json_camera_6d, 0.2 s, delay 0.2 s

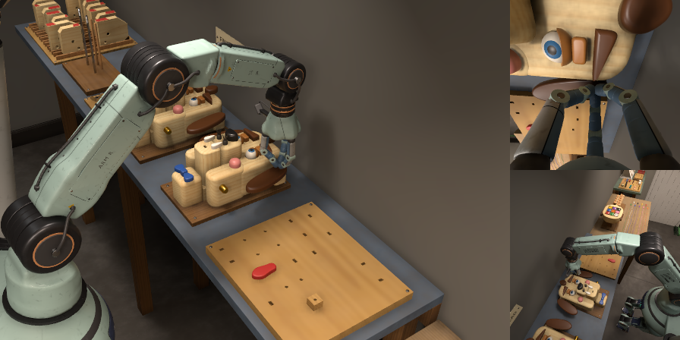R 62 -20 1496, -2 81 59, 99 -6 12, 0, tips 0 -8 146, 7 3 146, -6 4 146. Base. Camera 957, 2 -80 -59
{"arm": {"position": [0.062, -0.020, 1.496], "rotation": [-0.133, -0.589, 0.797, 0.991, -0.061, 0.121], "gripper": 0.000, "thumb": [0.000, -0.008, 0.146], "index": [0.007, 0.003, 0.146], "middle": [-0.006, 0.004, 0.146]}, "base": [0.000, 0.000, 0.000]}

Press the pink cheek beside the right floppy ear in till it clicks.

{"arm": {"position": [0.035, -0.048, 1.466], "rotation": [-0.107, -0.627, 0.772, 0.993, -0.027, 0.117], "gripper": 0.017, "thumb": [0.000, 0.016, 0.131], "index": [-0.022, -0.013, 0.122], "middle": [0.023, -0.013, 0.122]}, "base": [0.000, 0.000, 0.000]}
